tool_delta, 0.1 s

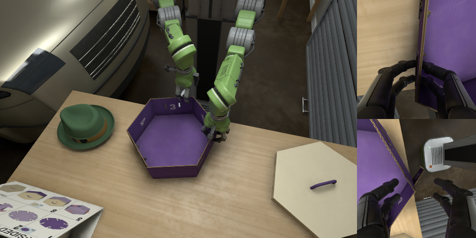R -1 705 610, 6 99 15, 39 -16 91, 74, tips 19 -45 147, 18 45 147, -18 45 147, -18 -46 147. L 102 782 429, -1 100 0, -90 -1 44, 0, tips 18 9 143, 18 -7 142, -18 -8 143, -18 8 143. Base. Camera 868, -5 83 55, 100 6 0

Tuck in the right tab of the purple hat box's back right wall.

R500497517500500502498t500501500i500498500m500498500r500502500 L500500500t500491496i500511495m500513494r500487494 B500500500
